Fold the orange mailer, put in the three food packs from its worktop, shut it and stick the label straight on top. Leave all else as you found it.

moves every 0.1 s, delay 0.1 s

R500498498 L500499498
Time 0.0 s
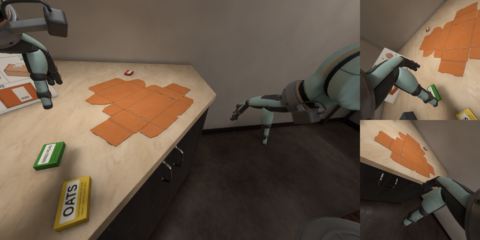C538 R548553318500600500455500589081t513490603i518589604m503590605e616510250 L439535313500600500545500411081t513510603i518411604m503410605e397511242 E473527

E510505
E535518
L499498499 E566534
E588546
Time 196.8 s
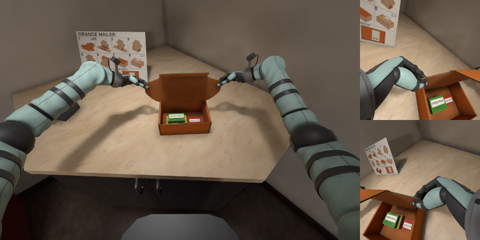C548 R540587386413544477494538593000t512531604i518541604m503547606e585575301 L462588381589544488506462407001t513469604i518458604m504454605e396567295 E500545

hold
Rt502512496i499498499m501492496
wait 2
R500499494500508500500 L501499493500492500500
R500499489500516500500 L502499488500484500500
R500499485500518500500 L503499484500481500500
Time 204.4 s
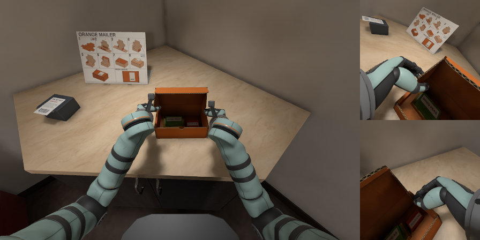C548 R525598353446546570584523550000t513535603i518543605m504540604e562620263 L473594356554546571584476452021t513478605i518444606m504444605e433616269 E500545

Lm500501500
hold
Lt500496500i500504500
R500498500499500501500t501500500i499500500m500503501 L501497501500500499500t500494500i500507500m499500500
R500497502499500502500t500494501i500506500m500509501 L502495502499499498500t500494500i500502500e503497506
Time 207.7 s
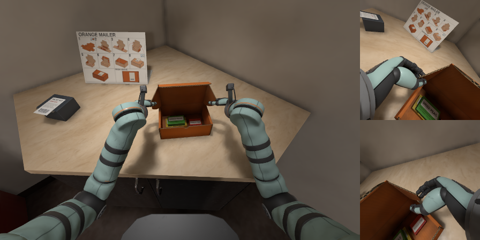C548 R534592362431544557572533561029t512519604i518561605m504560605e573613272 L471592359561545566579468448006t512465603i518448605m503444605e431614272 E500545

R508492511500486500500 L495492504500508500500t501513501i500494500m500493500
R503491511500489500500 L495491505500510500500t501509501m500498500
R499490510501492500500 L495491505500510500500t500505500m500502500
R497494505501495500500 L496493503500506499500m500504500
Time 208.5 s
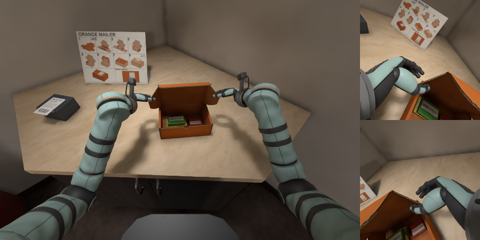C548 R536588368419544538554533577028t512519604i518560605m504560605e582606278 L468588361572544553568467435028t512480604i518441605m503440605e424611275 E500545

R499500498500503500500t500505500i500496500m500495500 L501500498500498501500t500496500i500505500m500504500
R498500497500504500500i500496500m500495500 L502500497500497501500t500496500i500505500m500504500
R498499497500503499500t500504500i500496500m500495500 Lt500496500i500505500m500504500
R499499498t500504500i500496500m500495500 L501499498t500496500i500505500m500504500
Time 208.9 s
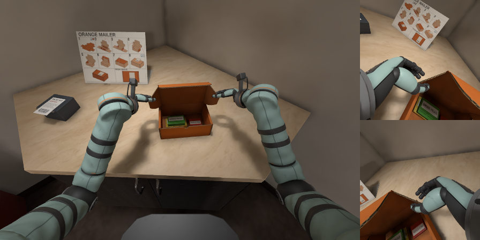C548 R536588368420544541557533575021t513523604i518556605m504556605e581607278 L468588361570545555570468437021t513478604i518445605m503443605e425612275 E500545

Rt500504500i500496500m500495500 Li500505500m500504500
Rt500504500i500496500m500495500 Lt500497500i500506500m500504500
Rt500504500i500496500m500495500 Lt500497500i500506500m500504500
Rt500504500i500496500m500495500 Lt500496500i500506499m500504500
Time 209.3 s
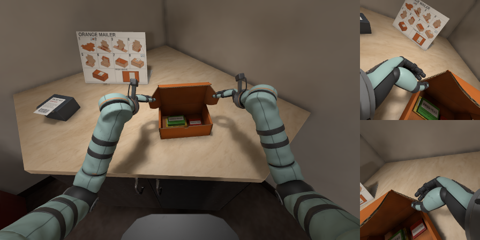C548 R536588368421545542558533575010t513528604i518551605m504549605e581607278 L469588361570545555570468437011t513473604i518452606m503448605e425612275 E500545

Rt500504500i500495500 Lt500496500i500506499m500504500
Rt500499500i500495500m500500499 Lt500496500i500504500m500505500
Ri500495500 Lt500496499i499502499m500501499
Rt500503499m500498499 Lt502484494i499509495m500505497
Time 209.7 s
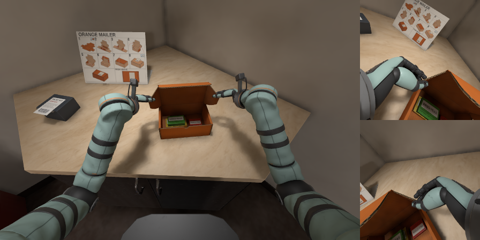C548 R536588368421545542558532575006t513528605i518546605m504548606e581607278 L469588361570545555570468437004t513471605i518457606m503451606e425612275 E500545

Rt501515496i499494497m500493498 Lt504473487i498516491m501509495
Rt503526489i498488493m500490496 Lt504471484i498517490m501511494
Rt505532484i498484490m500486493 Lt504472485i498517491m501512494
R499499499500500501500t505530484 Lt505473486
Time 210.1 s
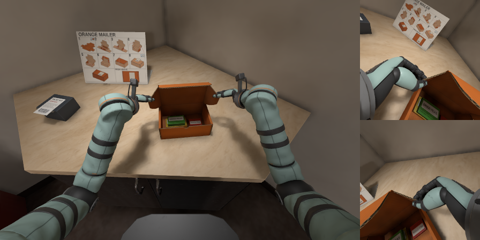C548 R536588368421545542558532574002t512531604i516542604m503548606e581607278 L468588361570545555571468437000t512468603i518459604m504451605e425612275 E500545

R499499499500500501500i501487493m503485492 L501498499500500499500m500513494
Rt509530484i499490495
R499500499m503484491
Rt507528485i498488493m498486492
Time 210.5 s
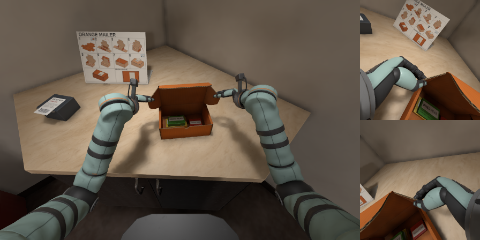C548 R536588368422545543559532574000t510533603i518540603m507547605e581607278 L468588361570545556571468437000t511467603i517459604m504451605e425612275 E500545

hold
Rt509529485i498490494m502485492
Ri498492496m505485493
Rt511530485m505484492
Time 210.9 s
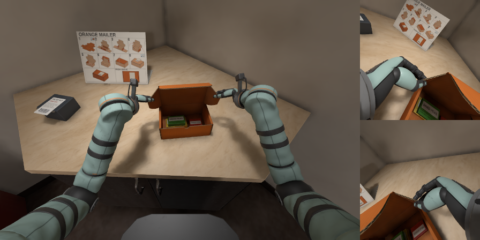C548 R536588368422544544559531574000t508531603i518539602m500549606e581608278 L468588361570545556571468437000t511467603i517459604m504451605e426612275 E500545

Ri499490495m502483491 Lt508473486
hold
hold
R495499499498505502500i499488494 L505498500499494498500
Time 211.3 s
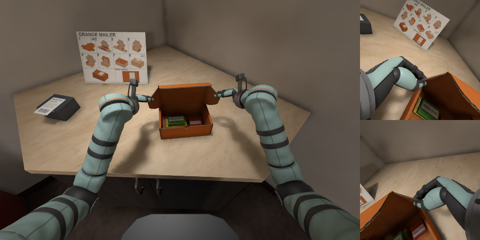C548 R536588368422544543559532574000t510533604i517541603m505548606e581608278 L468588361570545556571468437000t511467603i517459604m504451605e426612275 E500545

R491498498497511503500 L509497500498487497500
R489498497497514502500 L512497499498485497500e529501504
R487498496498514502500 L514497498499484498500e529499503
R484499495499514501500 L516498498499484499500e532499502
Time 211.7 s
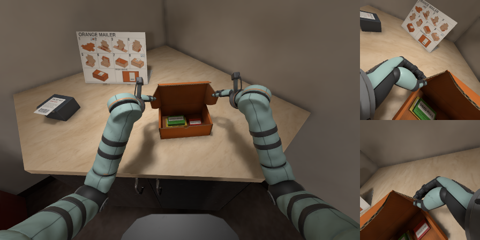C548 R534587368428544553569535564000t511533604i519541603m507547605e574609279 L470588361561544566579465450000t512468603i517458605m504451605e434612276 E500545

R483500494500514500500 L517499497500485499500e531498501
R486503491501510499500 L515502493501489501500i499519490
R488505489502505498500t508529485i497486493 L513504490502494503500
R492504492501501498500 L509503493501498502500
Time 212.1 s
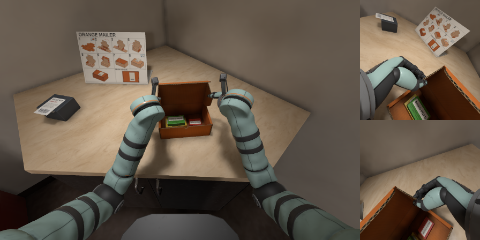C548 R530588366441544568581534548000t512533604i520542604m507547605e564611278 L475588360544544578589466469001t513467603i517456605m504451605e446612276 E500545

hold
L504499499
R495500499t509528484i499485492m498484490
L504499499500502499500
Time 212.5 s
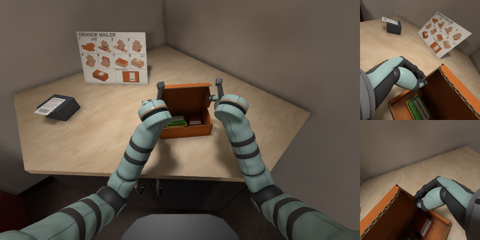C548 R529589364444544570583531546000t512533604i517543604m507547605e563613276 L477589359540544580591469472001t513467603i517456605m504452605e447613275 E500545

R494502497500498500500e503500501 L505501497500502501500
R493503495500498499500m501485492e504501498 L506504495500503503500
R494506491501499497500e504504493 L506508491502504505500
R494510487502499495500e506506489 L504512487503504507500
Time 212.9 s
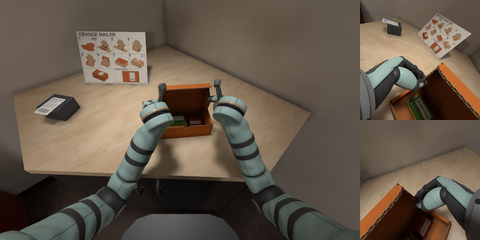C548 R528589363446545571584529546001t512532604i517543604m502547605e564613276 L477590358538545581592472472001t513468604i517456605m504453605e447613274 E500545

R493512484503499494500e508507487 L501516485503505510500
R493512483504499493500t509529485m502488493 L500517485503506511500t504474486i498521489m500508496
R493511482504500492500 L498518486503506512500
R494512482504501491500t507528485i499482491 L496519487503506512500
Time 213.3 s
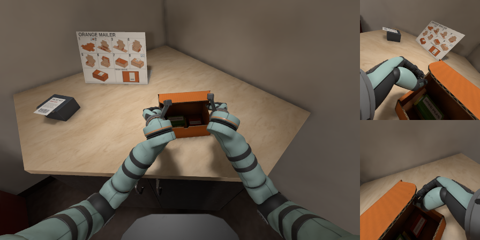C548 R527595357452546575587517546000t514533604i517545604m502545604e567616270 L477596352535546582594488467000t515468604i518456605m504456604e438617269 E500545

R494513482504501491500 L496520489504506511500m500504497
R494513483504501491500 L496519491503505510500i497522487m500503498e478503489
R495514485503502491500t503527486m501492496e499507484 L497512494501503507500e489502491
R496515487503501491500i497481490e498506484 Lt500474486m500500501e496501496
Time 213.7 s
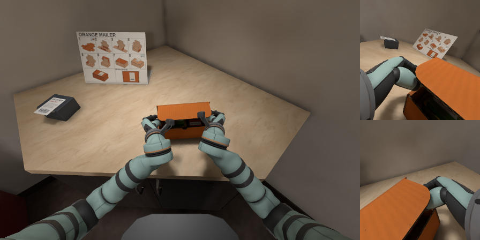C548 R526601350462546580591500542000t517533604i519545605m503542603e570618264 L475603348532546583592507461000t516467603i518456605m503458602e428618265 E500545

R496509492502500494500e502503492
R497503497t501527485i497479489m501496497 L500501500
L500500500500501500500
hold
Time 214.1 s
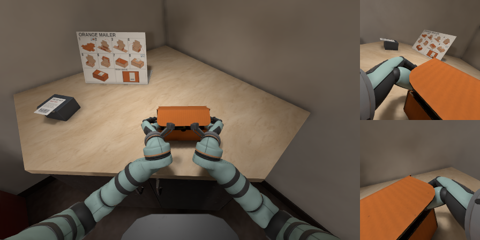C548 R526605347469546583591491540000t517534604i518546605m503540602e569620260 L475605347531547583591509460000t515467603i518456605m503458603e427618264 E500545

Rt499522489i498483491m501496498 Lt501475487i498520489
Rt499509497i499493498m500498500 Lt500477488i498519490m500499500
Rt500499500i500501500m499500500 Lt500478489i498518491
Rt500499500i500501500m500501500 Lt500479490
Rt500499500i500502500m500502500 Lt499480491m501503498
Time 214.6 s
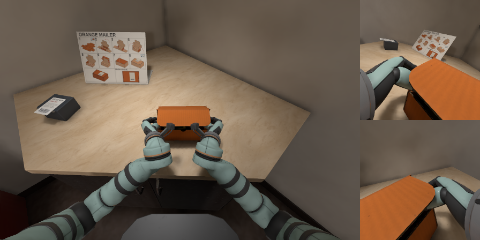C548 R525605347468546583591491540000t518532604i518548605m503541602e569620260 L475605347532546583591509460000t515467603i518456605m503457603e427618264 E500545

Rt500498500i500502500m500503500 Li498518491
Rt499495500i500504500m499507501 Li498517492m500502499
Rt497489500i500511499m500514502 Lt499480491i498518491
Rt496484501i500518499m500517502
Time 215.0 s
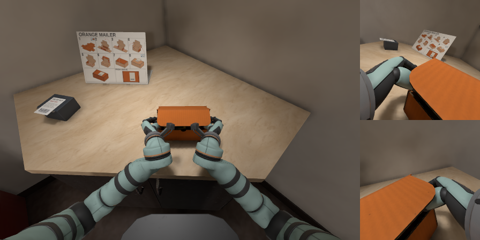C548 R525605347468547582591491541012t517527604i518554605m502549603e570620260 L475605347532546583591509460000t515468604i518456605m504458602e427618264 E500545

Rt496481501i499523498m501518502
Rt498481500i499522498m501521501
Rt499485499i499511500m501517500
Ri500503502
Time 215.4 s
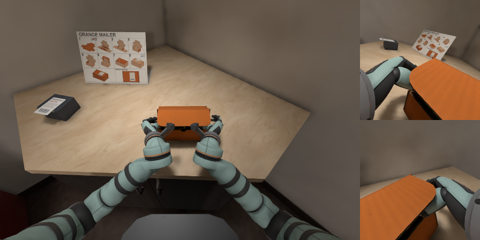C548 R525605347468547582591491541058t513506605i517579604m503573605e570620260 L475605347532546583591509460000t515468604i518456605m504458602e427618264 E500545

Rt499496500i500498502m500504500 Lt498481491m500501500
hold
Ri500499500
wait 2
R501498497
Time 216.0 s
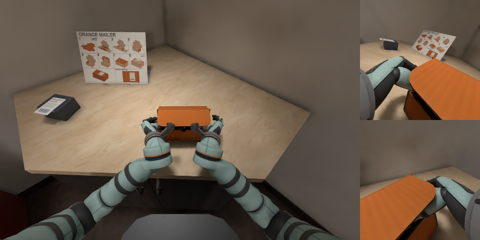C548 R525605347468547582591491541063t512502605i517577606m504577605e570620260 L475605347532546583591509460000t514468604i518456605m503458603e427618264 E500545

R508496485e499506483
R517494473e504508470
R531493483e519502478
R542494501499500500500e531495491 Lt497481491
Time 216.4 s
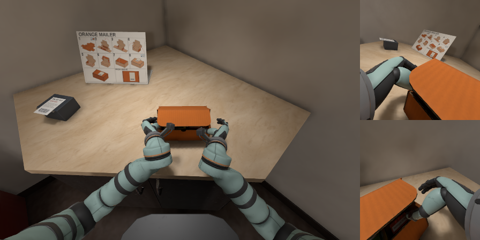C548 R531603340467547582591491541063t512502605i517577606m504577605e571622253 L475605347532546583591509460000t514468604i518456605m503458603e427618264 E500545

R533496510496496504500e527493501
R517497512492491507500
R507496511490489508500
R504495511489488509500
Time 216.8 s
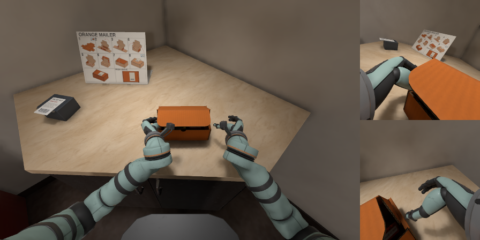C548 R542602345457551574587501549063t512502605i517577606m504577605e581620252 L475605347532547583591509460000t514468604i518456605m503458602e427618264 E500545

R502496512489488509500
R501497513489488509500e511489519
R501497514489488509500e513487520
R500497515489488509500e511486520
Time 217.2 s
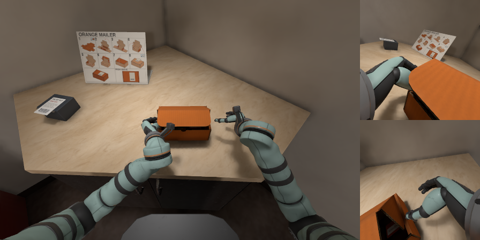C548 R542602350437555555575522563063t512502605i517577605m504577605e585616259 L475605347532546583591509460000t514468604i518456605m503458602e427618264 E500545

R500497514489488509500e510486520
R500497514489488509500
R500498514489488509500
R500497514489488509500
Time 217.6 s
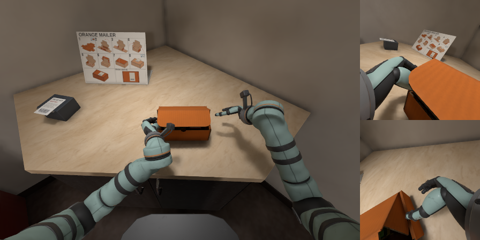C548 R542601356422552533558543569063t512502605i517577605m504577605e590610268 L475605347532547583591509460000t514468604i518456605m503458602e427618264 E500545

R500497514489488509500 Lt496481492
R500498515489488509500
R498498514489488509500
R498498513489488509500
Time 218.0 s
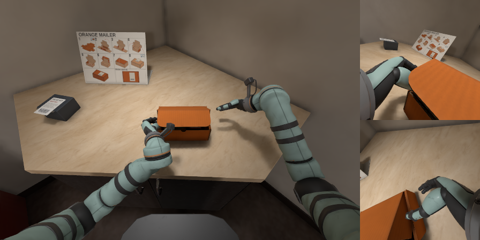C548 R541600362411544509537562569063t512502605i517577605m504577605e592602277 L475605347532546583591509460000t513468604i518456605m503458602e427618264 E500545

R498499513490488509500
R497499512490489509500
R495499511489489509500
R493500511489489509500
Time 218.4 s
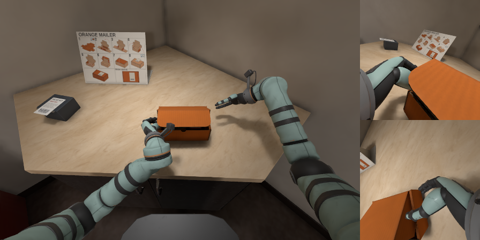C548 R540600368406528482512578561063t512502605i517577605m504577605e588592290 L475605347532547583591509460000t513468604i518456605m503458602e427618264 E500545

R486502514492491507500
R477503516494493505500
R465506513
R456510509
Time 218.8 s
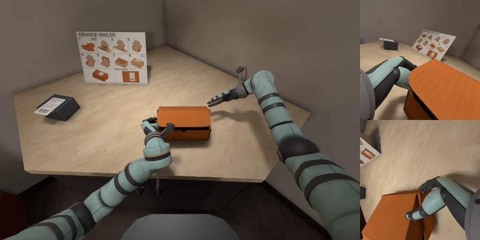C548 R532601374406518470498584554063t512502605i517577605m504577605e580585299 L475605347532547583591509460000t513468604i518456605m503458602e427618264 E500545

R459511502
R466513494m500511503
R471515491m499516504 Lt491482492
R475515490m498522505 Lt497480490i500523490
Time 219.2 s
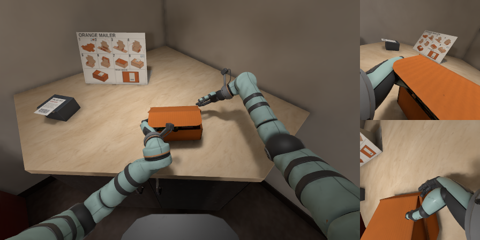C548 R519605375406520471500584555055t512502605i517577605m505561601e572585302 L473605347530547583592509462000t520466604i516449607m504459602e427619264 E500545

R482512491m498526505 Lt496480490i501526490m500502499
Rm498525504
Rm498520502 Lt491488494
Ri499498500m499514500
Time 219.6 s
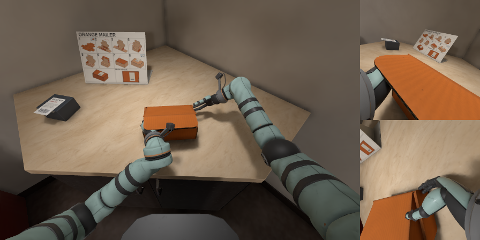C548 R515608373406520471501584554066t512502605i519579605m502581605e570588299 L474605347530547583592509462000t526457600i515449607m503460601e428619263 E500545

Rm501507500
R499500496i498497500m502501500 L500499499501501500500
R503500494499500501500i498496500m502498501 L498499497501500499500e502503495
R506500493499501501500i497496500m503495501 L497499496501500499500e503504492
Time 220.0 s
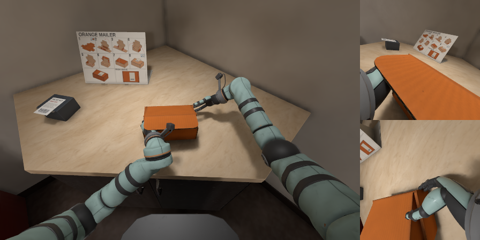C548 R515608372406519471501584554070t512502605i519579605m501590605e570588299 L474605346530547583592509462000t526458600i515450607m503461601e428619263 E500545

R508499493500501501500m503493501 L497498496501499500500e503503492
R508499493500501501500m503492500 L496498495
R508499494m502492500 L496498495501500499500
R508500495500502500500i500501501m500494500 L495498496
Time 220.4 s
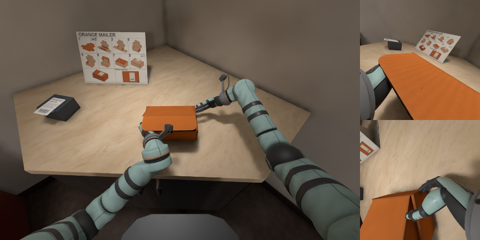C548 R519609370406519472501584554064t512502605i516575605m504581606e573591297 L472606345528547583593508464000t524459600i516452607m503461601e430620259 E500545

R508499496i501501501m500496500e503506495 L494497496
R508498496500501501500i501501500 L494497496500502500500
R508499497m499499500 L495497496t493485493e494501495
R509496504500499500500m499500500 L497498497501501500500e497501495
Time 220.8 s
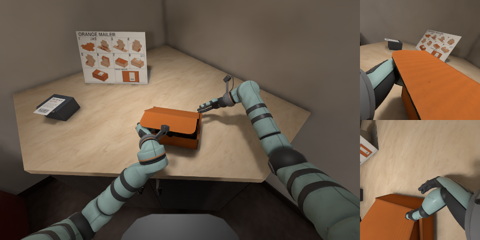C548 R522609369405518474502584554062t512501605i517576606m504576606e576593294 L470605343529548583593508463000t523462602i516454606m503460601e428621258 E500545

R510493512500497500500m499501500 L498498498501501500500i500519492
R510492518500496500500
R509492519500496499500 L499499499
R505494511500498499500
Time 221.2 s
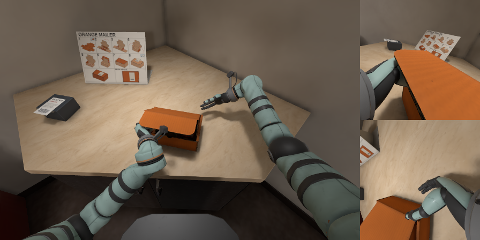C548 R527606375406518470499584553063t512501605i517577605m503577606e574586300 L469605343530547583592508462000t523462602i516454607m503460602e427621256 E500545

hold
Lt494483491
hold
hold
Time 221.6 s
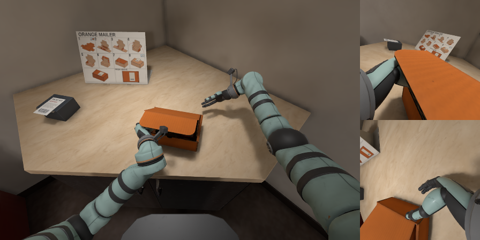C548 R528606377407518468498584553063t512501605i517577605m503577606e572581303 L469605343530547583592508462000t523461602i516454607m503460602e427621256 E500545

R497498497500501500500
R484498490500507500500
R471497480500513499500
R465497474500516500500
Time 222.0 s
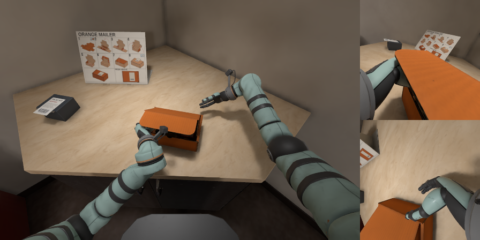C548 R523606375405519476503585553063t512501605i517577605m503577606e574585300 L469605343530547583592508462000t524461602i516454607m503460602e427621256 E500545

R466497473500516501500
R475500478501510501500
R484504483
R489507486
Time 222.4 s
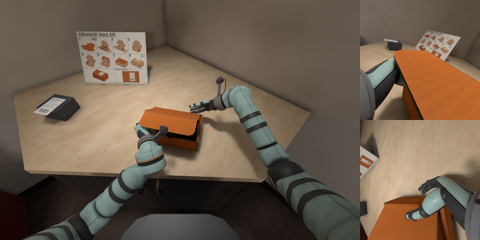C548 R511606366402519494513584553063t512501605i517577605m503577606e575600289 L469605343530547583592508462000t523461602i516454607m503460602e427621257 E500545

R492507487 Lt495482491i500519492
R495503491
hold
hold
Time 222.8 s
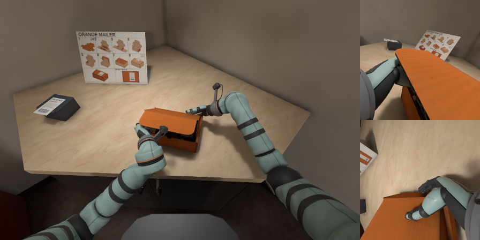C548 R508609361402519494513584552063t512501605i517577605m503577606e575604285 L469605343530547583592508462000t524461602i516454607m503460602e427621256 E500545

hold
R498498497 Lt496486493i500515494m500501500
R497498496e496503498 Lt498495498i500505499
R497499497 Lt500501500i500499500m500499500
L498498497i500499500
